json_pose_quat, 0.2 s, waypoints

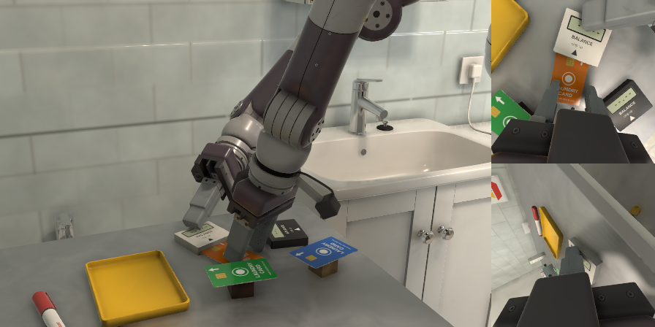R 592 124 910, 21 82 -54, -12 -52 -84, 0. L 496 170 897, 31 -12 -94, -38 -93 -1, 44. Camera 307 903 1296, 24 -91 -33, -97 -25 1
{"right": {"position": [0.592, 0.124, 0.910], "rotation": [0.478, -0.870, 0.105, -0.061], "gripper": 0.000}, "left": {"position": [0.496, 0.170, 0.897], "rotation": [0.029, 0.967, -0.191, 0.167], "gripper": 0.044}}

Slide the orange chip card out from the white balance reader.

{"right": {"position": [0.595, 0.125, 0.910], "rotation": [0.472, -0.873, 0.105, -0.058]}, "left": {"position": [0.502, 0.172, 0.902], "rotation": [0.034, 0.966, -0.188, 0.174], "gripper": 0.066}}
